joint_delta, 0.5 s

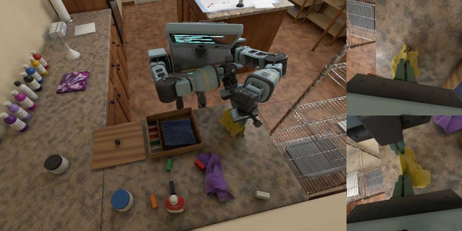R joints 138 3 -84 104 73 -88 107, 471 103 1054, 57 18 -80, -2 -97 -23, 3. L joints 144 13 -100 72 107 -106 56, 556 100 1050, -4 24 -97, -2 -97 -24, 4. Torso joints 363. Base. Camera 932 -287 1763, -57 7 -82, 19 98 -5

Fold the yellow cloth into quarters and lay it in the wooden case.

R491512504521488513522499 L513487474499509500506499 B500500500
